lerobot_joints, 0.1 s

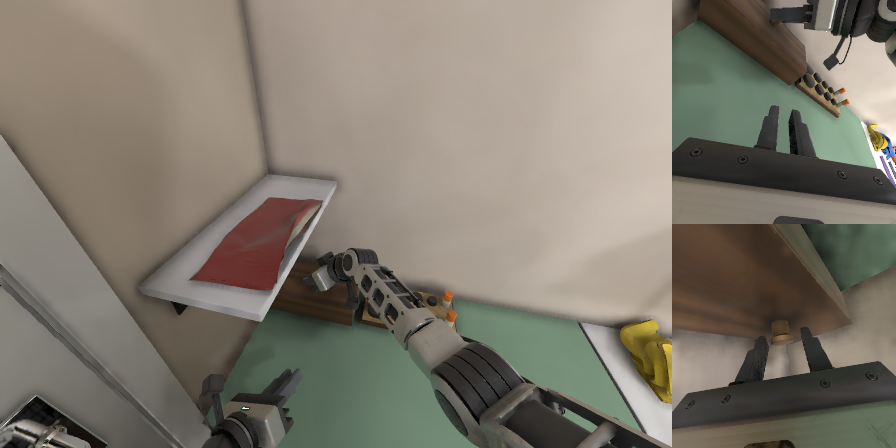R joints 45 -9 -27 42 35 -44 -32, 632 58 97, 50 52 -69, -72 69 0, 43. L joints -29 3 -11 116 40 -25 -15, 371 86 92, 81 -45 -37, -24 -84 49, 15. Torso joints 483. Base. Head 0 34. Camera 128 0 615, 83 0 -56, 0 -100 0
{"right_j1.pos": 44.6, "right_j2.pos": -8.9, "right_j3.pos": -27.5, "right_j4.pos": 42.3, "right_j5.pos": 35.4, "right_j6.pos": -44.3, "right_j7.pos": -31.6, "right_grip.pos": 39, "left_j1.pos": -29.5, "left_j2.pos": 2.9, "left_j3.pos": -10.6, "left_j4.pos": 115.9, "left_j5.pos": 39.6, "left_j6.pos": -25.4, "left_j7.pos": -14.7, "left_grip.pos": 14, "t1.pos": 483.4, "forward.pos": 0.0, "left.pos": 0.0, "turn_left.pos": 0.0, "pan.pos": 0.0, "tilt.pos": 34.3}

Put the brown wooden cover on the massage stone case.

{"right_j1.pos": 46.4, "right_j2.pos": -10.2, "right_j3.pos": -27.2, "right_j4.pos": 37.3, "right_j5.pos": 36.4, "right_j6.pos": -41.9, "right_j7.pos": -33.5, "right_grip.pos": 39, "left_j1.pos": -29.5, "left_j2.pos": 3.0, "left_j3.pos": -10.6, "left_j4.pos": 115.9, "left_j5.pos": 39.6, "left_j6.pos": -25.3, "left_j7.pos": -14.7, "left_grip.pos": 14, "t1.pos": 483.4, "forward.pos": 0.0, "left.pos": 0.0, "turn_left.pos": 0.0, "pan.pos": 0.2, "tilt.pos": 34.3}
